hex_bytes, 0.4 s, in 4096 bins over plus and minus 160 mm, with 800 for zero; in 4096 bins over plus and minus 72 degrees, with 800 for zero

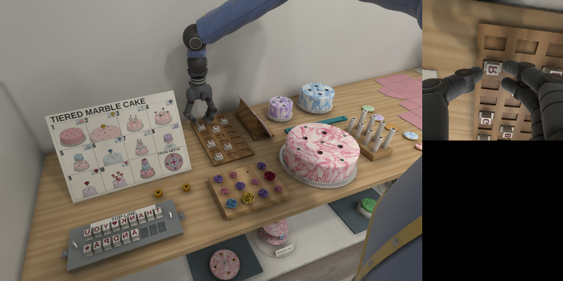R -68 654 939, -1 100 0, 92 1 40, 27, tips 0 -25 177, 15 23 178, -15 25 179. Camera 1563, -2 64 77, 100 3 0

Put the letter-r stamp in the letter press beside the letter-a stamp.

7F97FE8CC7FB7FA7FFD2A800800800800800800800800800
